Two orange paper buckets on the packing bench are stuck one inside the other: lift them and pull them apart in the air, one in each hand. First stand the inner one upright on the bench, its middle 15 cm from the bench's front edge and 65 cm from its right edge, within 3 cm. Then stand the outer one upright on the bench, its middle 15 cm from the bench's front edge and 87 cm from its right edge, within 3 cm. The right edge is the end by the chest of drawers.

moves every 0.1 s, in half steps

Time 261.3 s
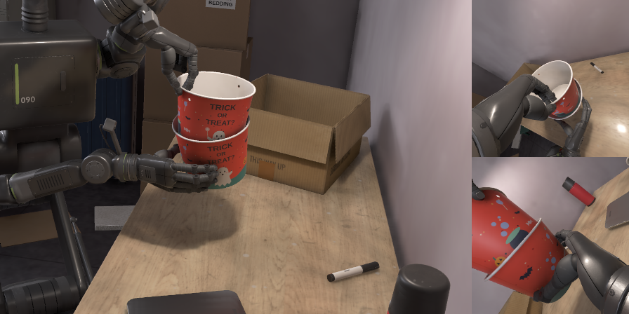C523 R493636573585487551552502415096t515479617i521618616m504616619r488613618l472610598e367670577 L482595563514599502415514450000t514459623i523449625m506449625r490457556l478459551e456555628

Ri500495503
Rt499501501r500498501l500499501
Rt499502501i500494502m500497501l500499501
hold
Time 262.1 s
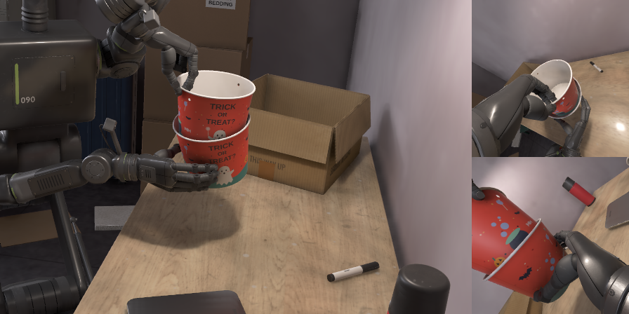C523 R493636573585488551552502415096t515479617i521617617m504615620r488611619l472607600e367670577 L482595563513599502414512450000t514459623i523449624m506449625r490457556l478459551e457555628

R503492505t501497499i500503498m500503498r500503498l500504497 L499498503496500508500
R503492505t499497499i500503498m500503498r500504498l500504497 L499498503494500509500
R503494505t500496498i500503498m500503498
Rt499497498i500502498m500503498l499504497 L498496501498502504500
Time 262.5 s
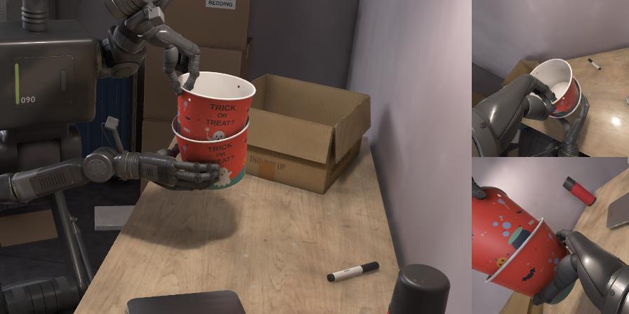C523 R494635573585488551552502415096t515474615i521621614m504619617r487615617l473609599e368670578 L482595563509600499414507450000t514459623i523449624m506449625r490457556l478459551e459554629

Rt499498498r500501499
R498496501 L497498499498500501500
Rt501500499m500499500l500501499
L497498502
hold
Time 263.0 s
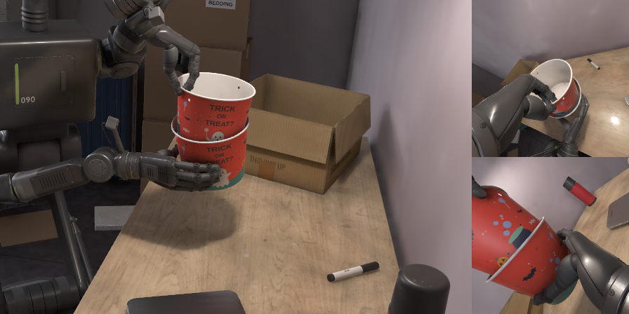C523 R494635573585488551552502415096t514475615i521623613m504621616r487617616l472613596e368669578 L482595563508600499414506450000t514459623i523449624m506449625r490457556l478459551e459554629

Ri500498501 Lt502472486m499517489
Rt501506504i500497502m500498501
Rt501505503
hold
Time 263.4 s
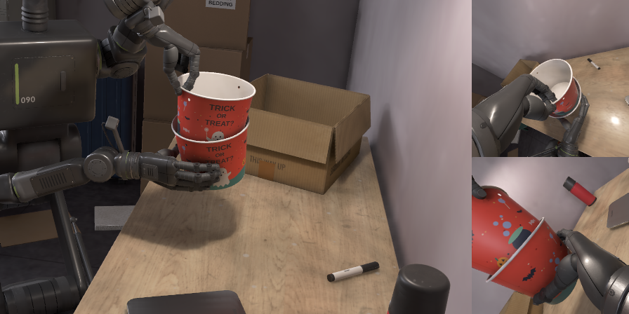C523 R494635573585487551552502415096t515476616i521622614m504620617r487616616l472613596e368669578 L482595563508600499414506450000t514459623i523450624m505449625r490457556l478459551e459554630

Rt501506503m500498501
Ri500497502m500497501
hold
Ri500496502l500499501
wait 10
Rt500506502
R498498501
R498500501
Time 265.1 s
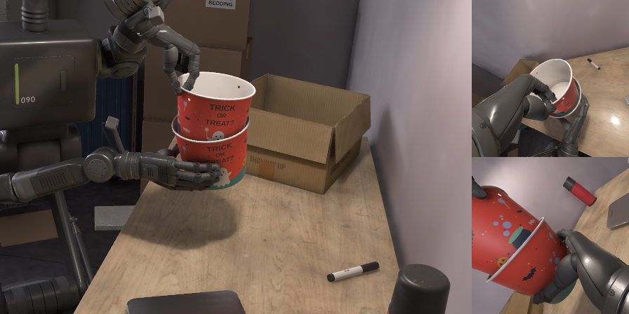C523 R494635573585487551552502415096t515476616i521622614m504620617r487616616l472612597e368669578 L482595563508600499414506450000t514459623i523449624m505450625r490457556l478459551e459554630

R499502503
R499504503
R498504504
R497504502
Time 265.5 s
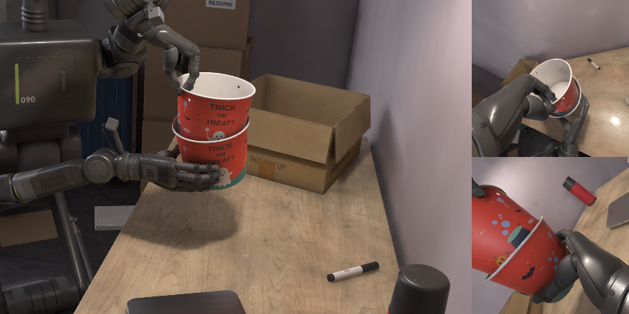C523 R494636573585487551552502415096t515477616i521621614m504620617r487616616l472612597e368670578 L482595563508600499414506450000t514459623i523449624m505449625r490457556l478459551e459554630

Rt498504502m500497501r500499500
hold
hold
Rt500502501i500499501m500499501 L496496501504500492500
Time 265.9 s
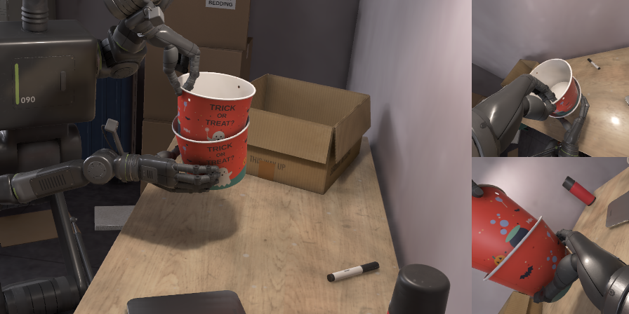C523 R494636573585487551552502415096t514478617i521621615m504619617r487615616l472612597e368670578 L482595563509600499414507450000t514459623i523449624m505449625r490457556l478459551e459554630

R499498503t501500500i500501500m500501500r500501500 L494496499509498484500
Rt499499499i500502499m500502499r500502499l500501499 L491498497515498476500
Rt500497498i500502498m500502498r500503498l500502498 L491500497517498472500
R493492497499498503500t499497498i500503497m500503497r500503498l500503497 L492500498516498470500e455510472
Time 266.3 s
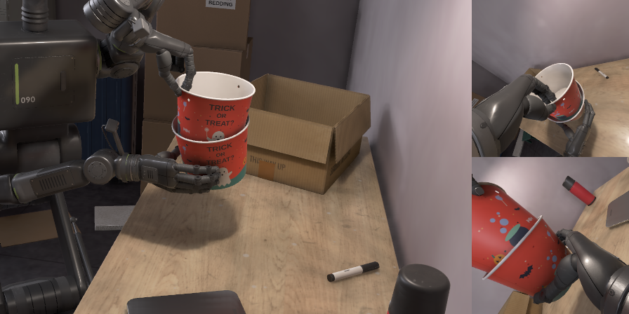C523 R494636573585488551552502415096t515476616i521623613m504621616r487617615l472613596e368670578 L481595563526596509417527451000t514459623i523450624m505450625r490457556l478459551e453556625

R489490495502498506500t501496498i500503497m500503497r500503498l500503497 L493498500515498471500
R488488493503500508500t501492495i500506495m500507495r500508494l498508492 L493496500513498477500e459508482
R489488495503500508500t501493495i500504497r500508494 L496498501509500484500
R491488497502498506500i500502498m500504497r500508494l499506494 L498498501504500492500
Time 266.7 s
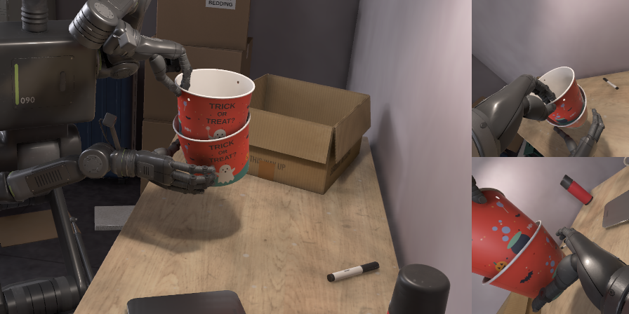C523 R492634572585491552552506415096t515468610i521628609m504627611r487625609l470621588e367669575 L481595562539591517422542453000t514459623i523449624m505450625r490457556l478459551e445557621

R491490497502498506500t500498497 L499498503502500496500
Rl500502498
Rt500499499
hold
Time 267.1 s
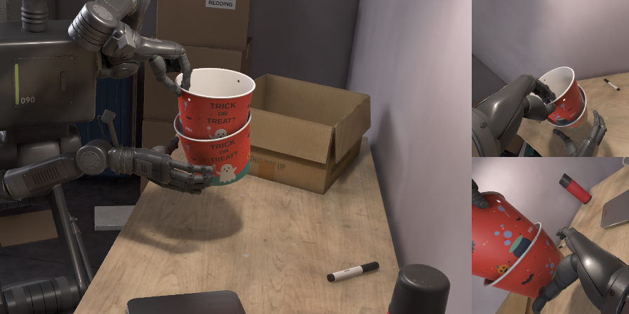C523 R491634571585493552553508416096t515466608i521628609m504628611r487628607l470623585e366667573 L481595562540590518423543453000t514459623i523449624m505450625r490457556l478459551e445557621

Rt500503504i500496504m500495504r500494504l501496505 Lt503472486i496515492
Rt500504504
Rt500504504i500495504m500495504r500495504l501495505
Rt500503502i500496503m500497502r500497502 Li497516492
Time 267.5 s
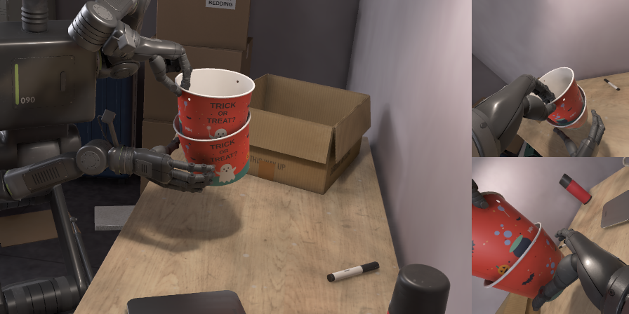C523 R491634571585493552553508416096t515470613i521623613m504623615r487623611l471618591e366667573 L481595563540590517423543453000t514459623i522449624m505450625r490457556l478459551e445557621

Ri500497502
Rt500502501m500499501r500499501
Rt500501500i500498501m500499501 Li497518491
Rt500508504i500494503m500496502
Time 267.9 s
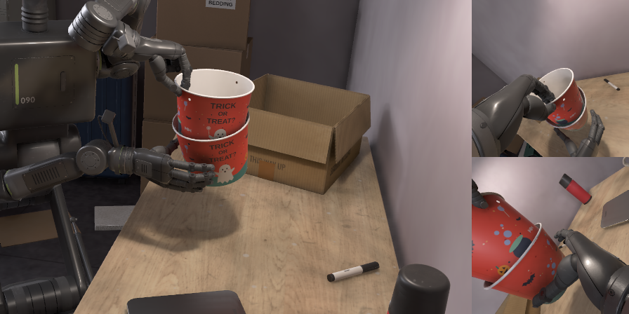C523 R491634571585493552553508416096t515473614i521620615m504621616r487622612l471618591e366667573 L481595563540590517423543453000t514459623i523449625m505450625r490457556l478459551e445557621

Rt500501500i500499500m500499500
Rt500499500i500501500m500501500 Li496515492
Li496513493
hold
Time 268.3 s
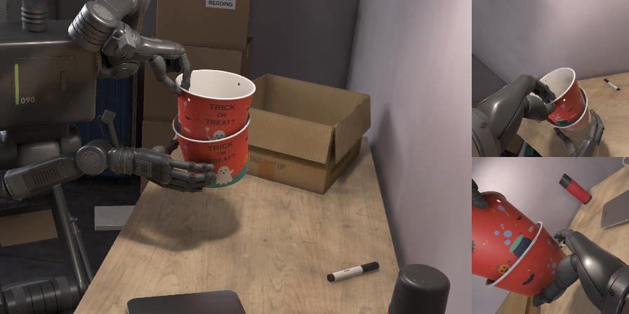C523 R491634571585493552553508416096t515473615i521620615m504621616r487621612l471618591e366667573 L481595563540590517423543453000t514459623i524450624m505449625r490457556l478459551e445557621

Li496515492
Li495514493
hold
hold
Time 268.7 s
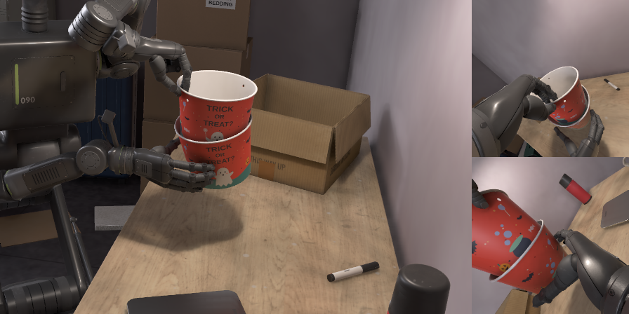C523 R491634571585493552553508416096t515473614i521620615m504621616r487621612l471618591e366667573 L481595563540590517423543453000t514459623i527451624m505449625r490457556l478459551e445557621

Li494508496
hold
Lt504472486i494510495m499518488
Lt504473487i495514493
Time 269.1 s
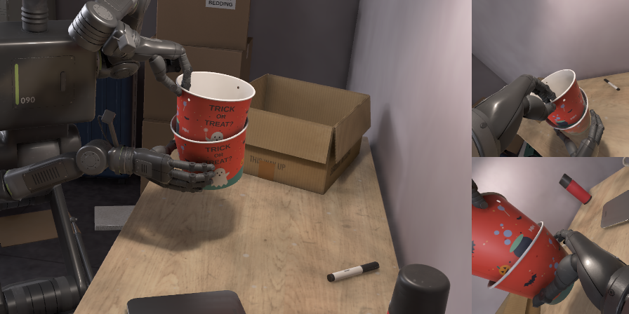C523 R491634571585493552553508416096t515473614i521620615m504621616r487621612l471618591e366667573 L481595563540590517423543453000t514458623i524449625m506449625r490457556l478459551e445557621

Li495516492
Li494514493
Li494512494
Lt505473487i497519490
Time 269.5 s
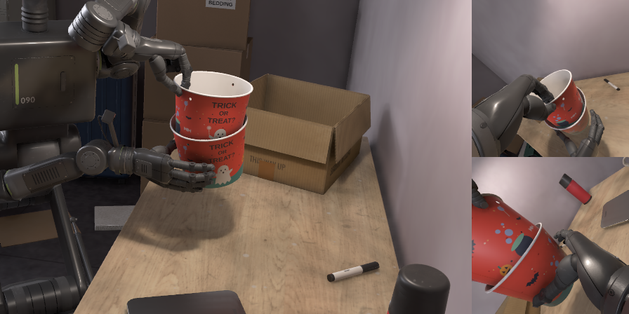C523 R491634571585493552553508416096t515473614i521620615m504621616r487621612l471618591e366667573 L481595563540590517423543453000t515458623i522448625m506450625r490457556l478459551e445557621

Lt504473487i499521489m499517489
Li495516492
hold
hold
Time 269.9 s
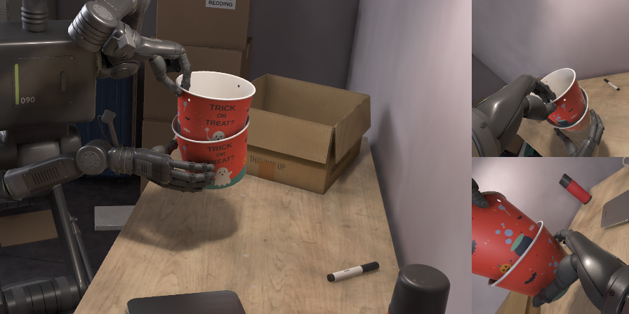C523 R491634571585493552553508416096t515473614i521620615m504621616r487621612l471618591e366667573 L481595563540590517423543453000t515459623i525450624m505450625r490457556l478459551e445557621

hold
Li495514493
hold
Li496516492
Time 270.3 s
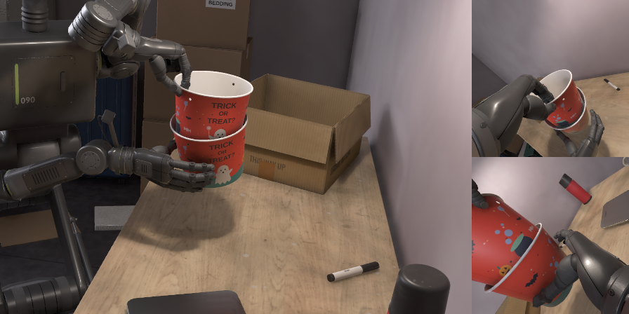C523 R491634571585493552553508416096t515473614i521620615m504621616r487621612l471618591e366667573 L481595563540590517423543453000t514458623i518448625m505450625r490457556l478459551e445557621

Li499521489
Lt503473487i499522488m499516490
Li498520489
Li497517491
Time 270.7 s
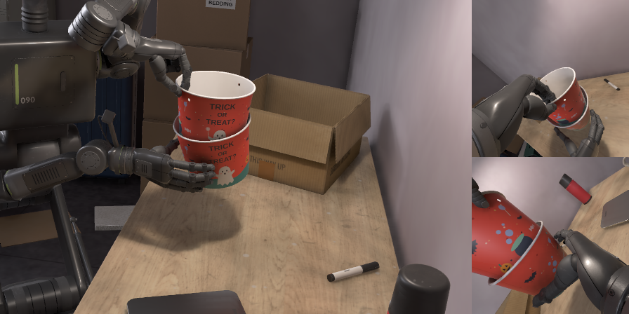C523 R491634571585493552553508416096t515473614i521620615m504621616r487621612l471618591e366667573 L481595563540590517423543453000t515459624i524450624m506450625r490457556l478459551e445557621

Lt502472486i496514492m498517488
hold
hold
Li496513493m498518488
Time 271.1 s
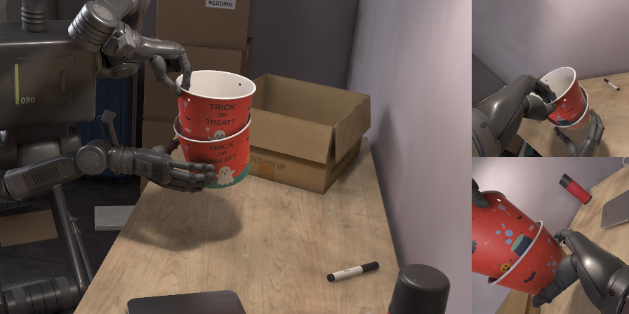C523 R491634571585493552553508416096t515473614i521620615m504621616r487621612l471618591e366667573 L481595563540590517423543453000t515459624i525450624m506450625r490457556l478459551e445557621

hold
Li495512495
Li494508496
hold
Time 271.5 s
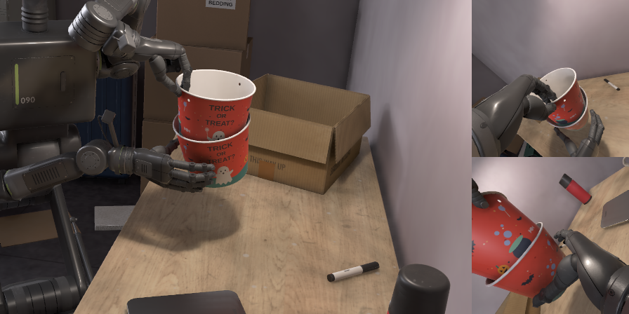C523 R491634571585493552553508416096t515473614i521620615m504621616r487621612l471618591e366667573 L481595563540590517423543453000t514459623i525449625m506450625r490457556l478459551e445557621

Li494513494
Li495515493
Li495517492
Li498520489m499517488
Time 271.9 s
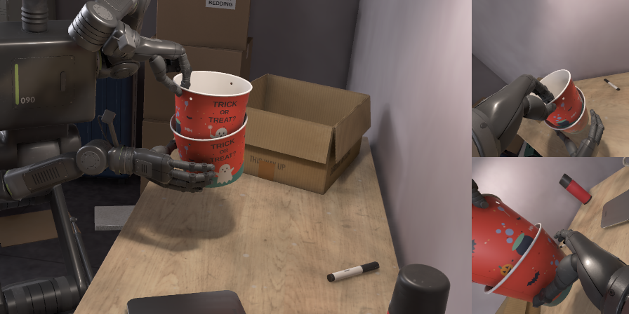C523 R491634571585493552553508416096t515473614i521620615m504621616r487621612l471618591e366667573 L481595563540590517423543453000t515459623i522448625m506450625r490457556l478459551e445557621

hold
Li496516492
hold
hold
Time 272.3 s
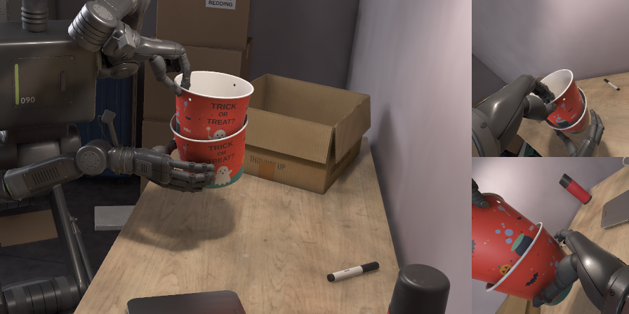C523 R491634571585493552553508416096t515473614i521620615m504621616r487621612l471618591e366667573 L481595563540590517423543453000t515459623i522449625m505450625r490457556l478459551e445557621

Li497518491m499516489
hold
hold
hold
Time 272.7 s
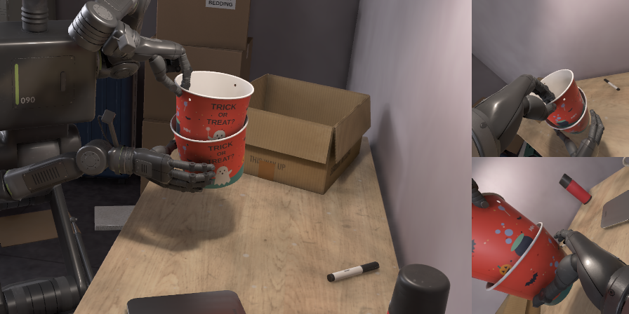C523 R491634571585493552553508416096t515473614i521620615m504621616r487621612l471618591e366667573 L481595563540590517423543453000t515459623i522449625m506450625r490457556l478459551e445557621

hold
hold
Lt502473487i497517491m498517488
hold
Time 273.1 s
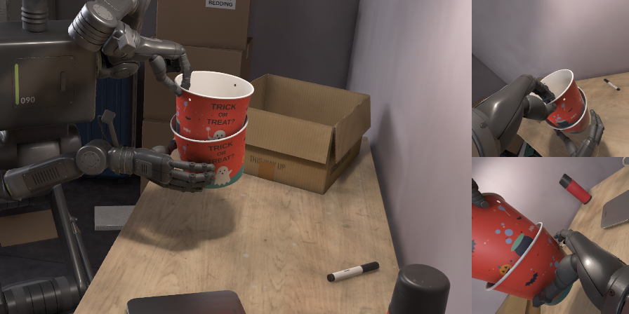C523 R491634571585493552553508416096t515473614i521620615m504621616r487621612l471618591e366667573 L481595563540590517423543453000t515459623i522449625m506450625r490457556l478459551e445557621

L499498503498500501500
R499496503501500502500 L499498503496500508500
R501496504 L501498504493500514500
R502496506 L501496504489502519500e530496513
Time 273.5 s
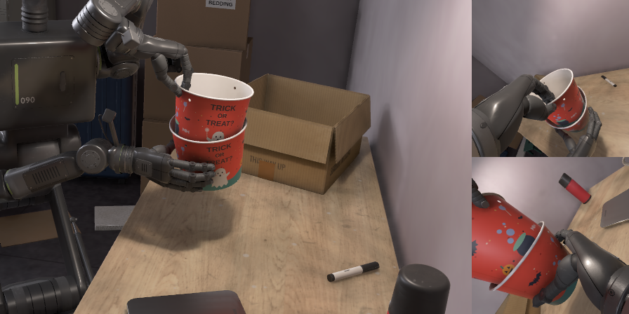C523 R492634572585493552553509416096t515473614i521620615m504621616r487621612l471618591e366667573 L481595563533593514420536452000t515459623i522449625m506450625r490457556l478459551e447557622

R502496506 L502496506487502520500
R500496507503500501500 L503496505487502520500e542500516
R500496507 L502496503488500522500
L502498503488500522500
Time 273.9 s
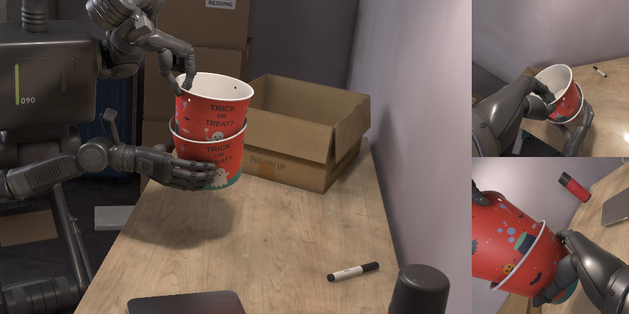C523 R492633573585493552553510416096t515473614i521620615m504621616r487621612l471618591e367668574 L482595563519598505415519450000t515459624i522450624m506450624r490457556l478459551e454556626

R501496504 L502496503489500519500
R499496506 L501496504489502517500
R500496507 L499496503493502512500
Lt501472486m498516489
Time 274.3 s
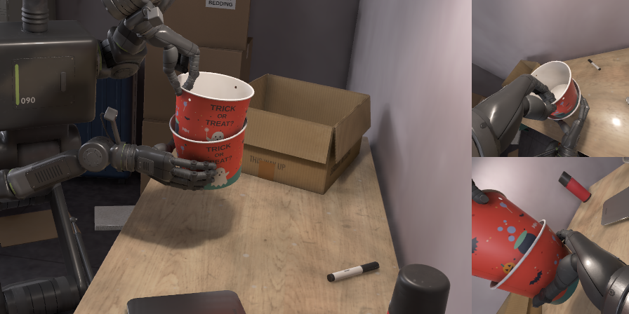C523 R492633574585493552553510416096t515473614i521621615m504621616r487621612l471618591e367668575 L482595563509600499414507450000t514460624i522450624m506451624r490457556l478459551e459555629

hold
Ri500499500
L497498502
Rt500501499
L497498502498500501500
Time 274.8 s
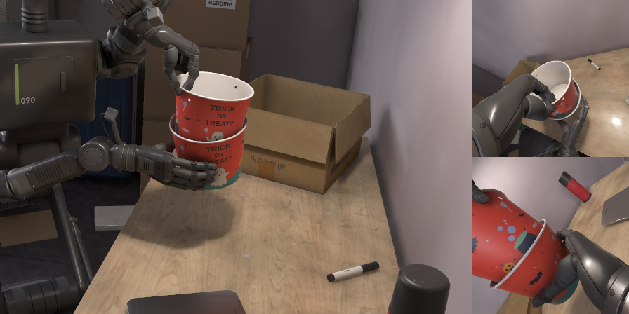C523 R492633573585493552553510416096t515473615i521621614m504621616r487621612l471618591e367668575 L482595563509600499414507450000t514460624i522450624m506451624r490457556l478459551e459555629

hold
Rt500497498
Rt500495498i500497502m500499500 Li498515492m498517489
Rt501496499i500494504m500496502r500498502l501498502
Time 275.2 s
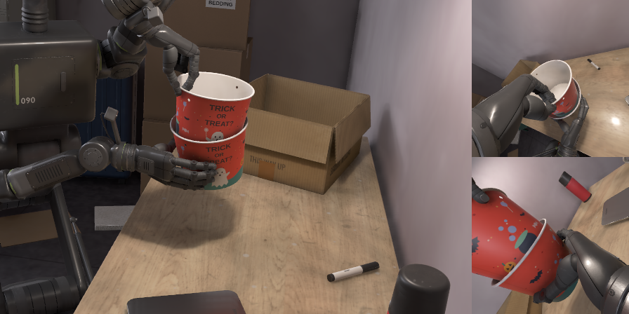C523 R492633574585493552553510416096t515476615i521623613m504622616r487621612l471618591e367668575 L482595563509600499414507450000t514460624i521450624m506450624r490457556l478459551e459555629

Rt502497499i500493504
Rt500506503i500499500m500498500r500495504l500498503
Rt499510505l500496503
Rm500500499
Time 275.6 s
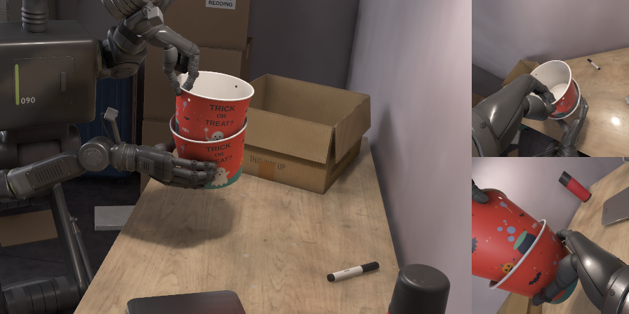C523 R492633574585493552553510416096t515475615i521621614m504619617r487617616l472615594e367668575 L482595563509600499414507450000t514460624i521450624m506450624r490457556l478459551e459555629

hold
R498498501t500505502i500497501m500497501r500498500
hold
Rr500498501
Rr500499500
hold
Rr500499501
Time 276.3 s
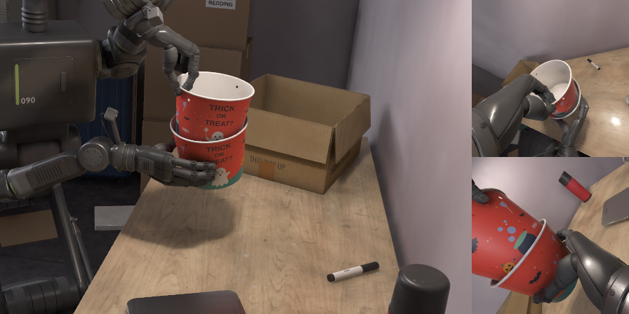C523 R492633573585493552553510416096t515477616i521621614m504620616r487617616l473610598e367668575 L482595563509600499414507450000t514460624i521450624m506450624r490457556l478459551e459555629

Rr500499500
Rt501504502
Rr500498501
Rm500497502r500500501
Rr500501500
Rr500499501
Lt501471485
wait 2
Rt500504502i500498502m500497501
hold
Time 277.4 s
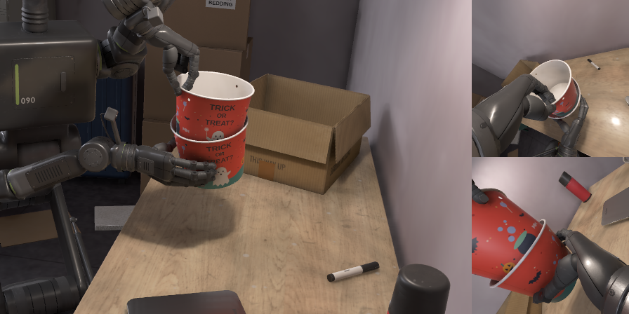C523 R492633573585493552553510416096t515477617i521621614m504619617r488616617l473610598e367668575 L482595563509600499414507450000t514460623i521450624m506450624r490457556l478459551e459555629

Rr500499500l499502498
R498500501m500496501r500498501l499502499
Rt500505502
R499502503501500502500
R499502503
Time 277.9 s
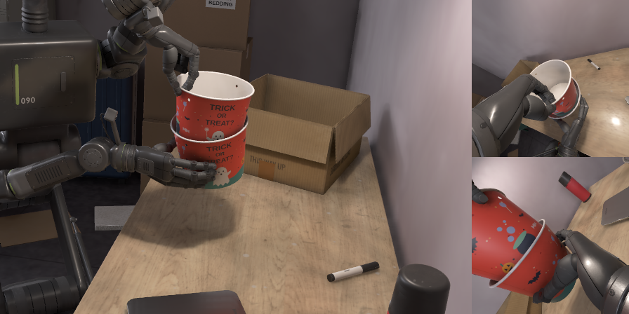C523 R492634573585493552553510416096t515477617i521620615m504618618r488615617l472612597e367668575 L482595563509600499414507450000t514460623i521450624m506450624r490457556l478459551e459555629

R499502503
hold
Rr500499500 L498496501
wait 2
Rr500499501
Rt499502501m500499501r500499500 L497496502499500503500
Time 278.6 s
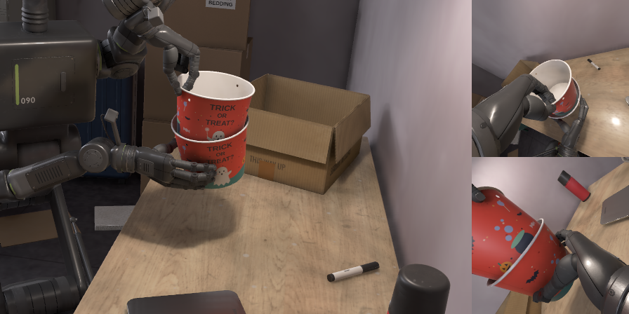C523 R492634573585493552553511416096t516478617i521620615m504617618r488614617l472612597e367668575 L482595563509600499414507450000t513460623i521450624m506450624r490457556l478459551e459555629

R499496503t500499500i500499500m500499500r500499500 L498496504497500507500
R499494503498500501500t500499499i500501499m500501499r500501499l500501499 L499496503494500509500
R502492503t503498498i500503498m500502498r500503499l500502498 L499498503492500510500
R502490503498500501500t501498499i500503498m500503498r500503498l500503498 L499498503493500512500
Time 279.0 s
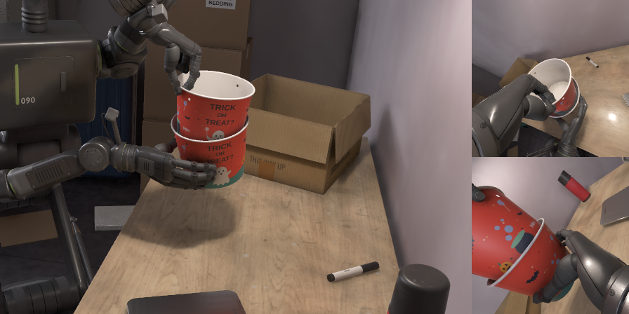C523 R492634574585494552553510416096t516477616i521621614m504619617r488615617l472612596e368668575 L482595563504600496413502450000t513460623i521450624m506450624r490457556l478459551e461555631

R501490502499500503500t498499499 L499498503493500512500
Rt499499499 L498498501493500512500t501470485i499514493
R499492503498498501500t499500499 L498498501494500509500
R499494503498498501500
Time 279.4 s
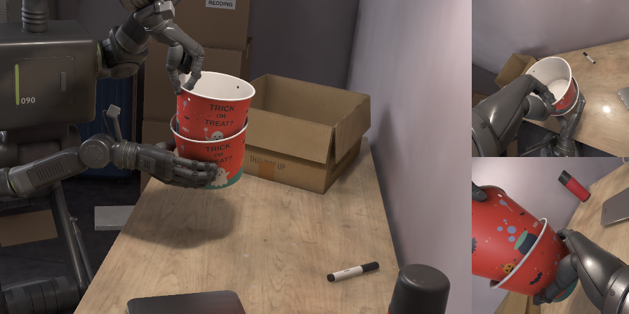C523 R493633574585496553553511416096t515475615i521623613m504621615r487618615l472615595e368667574 L482595563498600492413494450000t513461624i521450624m506451624r490457556l478459551e464555632

Rt501500500 L497498502498500504500i499513494
hold
Li498510496m499516490
Lt502469484i496503499
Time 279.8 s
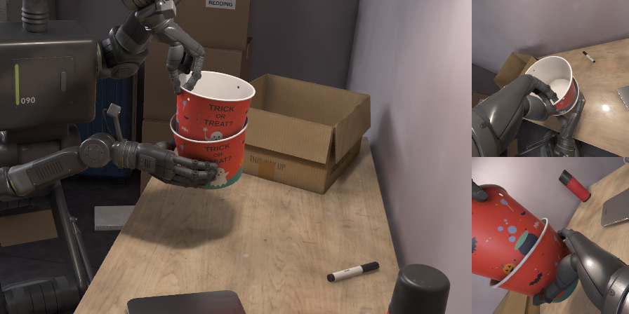C523 R493633574585496553553511416096t515474615i521623613m504621615r487618615l472615595e368666573 L482595563496600492414493450000t513461624i526451624m506451624r490457556l478459551e464555633

Rt500504502i500497501
Rt500506503 Lt503469485i497508496m499515491
R498496501t501506503 Li497511495
Ri500498502
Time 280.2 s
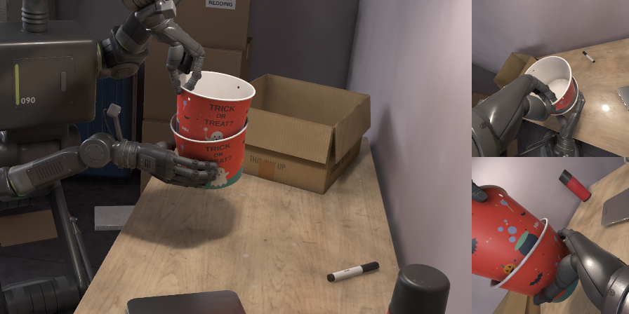C523 R493633574585496553553511416096t514475615i521623612m504621615r487618615l472615595e368666573 L482595563496600492413493450000t512460623i524449625m506450624r490457556l478459551e464555633

Ri500497502 Lt504470485m498517490
hold
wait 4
L496498501501500494500
L494498499506500487500t505470485
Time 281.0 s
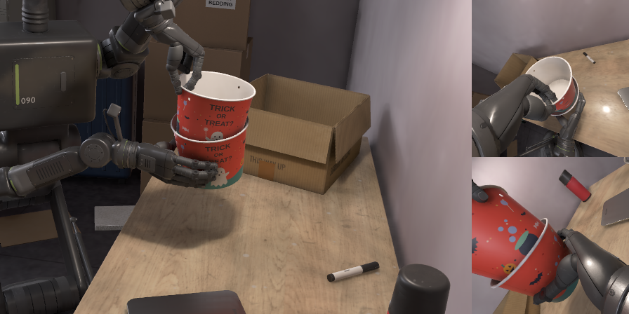C523 R493633574585496553553511416096t515476616i521623613m504622615r487618615l472615595e368666573 L482595563499600493413496450000t513460623i525450624m506450624r490457556l478459551e464555632

L492498498512498478500
Rt501503501i500498501 L491498497516498473500
Rt500501500i500499500m500499500 L491500497518498469500
Rt500499499i500501499m500501499r500501499 L492500498520498468500e452508467
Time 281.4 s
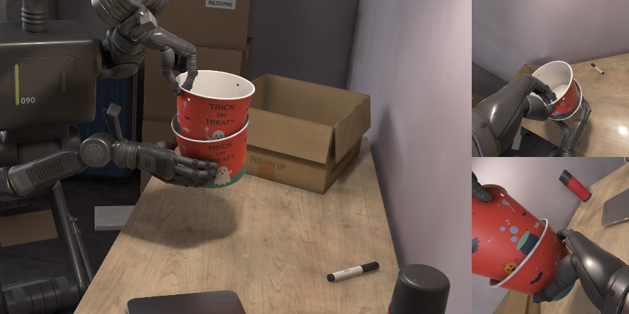C523 R493633574585496553553511416096t515477616i521622613m504621615r488617615l472615595e368666573 L482595563516599503415515450000t513460623i525450624m506450624r490457556l478459551e457556627

R494496499t500497498i500502498m500502498r500502499l500501499 L492498498518498469500e447504470
R491496497t500496498i500503498m500504498r500503498l500502498 L492496498516498470500
R487498494t500496498i500504497m500504497r500504498l500503497 L493498500512498475500e461506480
R487500494t500492495i500505496m500506495r500508494l498507493 L496500501509500482500
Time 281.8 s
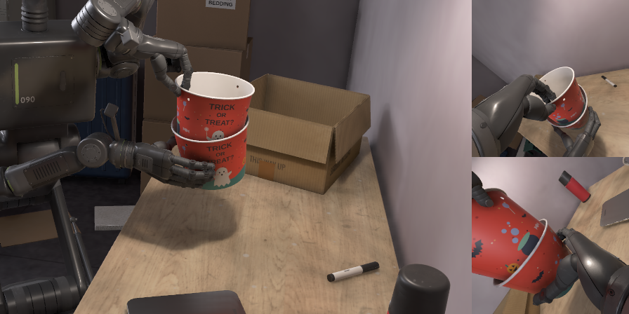C523 R491632573585496553553511416096t515474615i521626610m504625612r487621613l472617592e367666573 L481595563537592516422540452000t513459623i525449625m506450625r490457556l478459551e447557622

R489500495t500489492m500506496r500510491l498508492
R492500498m500504497r500507493l498507492 L499498503502500496500t506471485
Ri500501499r500505496
Rt500498498
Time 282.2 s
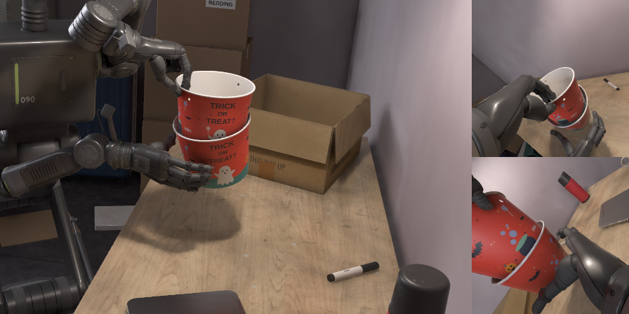C523 R490633572585496553553511416096t515464607i521629607m504630609r487630605l470624585e365666572 L481595563539590517423543453000t514459623i525449625m506450625r490457556l478459551e446557621

hold
Li496512494
hold
hold
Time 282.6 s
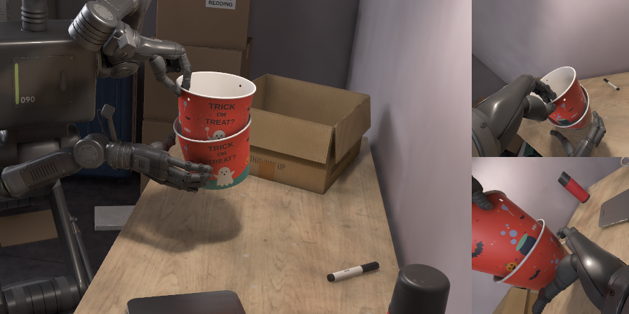C523 R490633572585496553553511416096t515464606i521629607m504630609r487631605l470624584e365666572 L481595563539590517423543453000t514459623i526450624m507449625r490457556l478459551e446557621

Lt506471485i495509496m498518489
hold
hold
Li495513494m499517489
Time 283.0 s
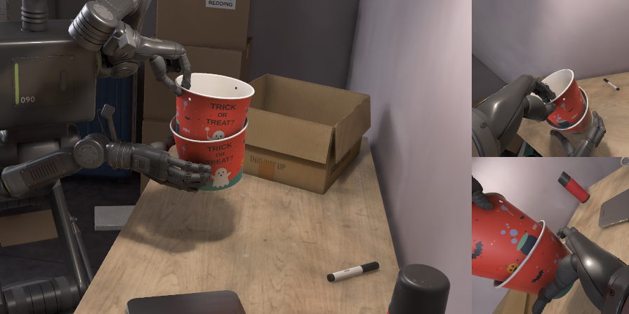C523 R490633572585496553553511416096t515464606i521629607m504630609r487631605l470624584e365666572 L481595563539590517423543453000t514459623i525449625m506450625r490457556l478459551e446557621

hold
Lt507471486i495514493m499516490
Li496515493
Lt507472486i497517491m499515491
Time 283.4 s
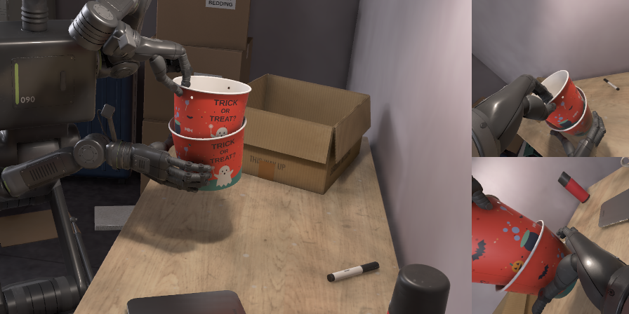C523 R490633572585496553553511416096t515464606i521629607m504630609r487631605l470624584e365666572 L481595563539590517423543453000t515458623i519447625m506450625r490457556l478459551e446557621

Lt505473486i500521489m499515490
Li498520490m499516490
Li496515493m498517489
hold
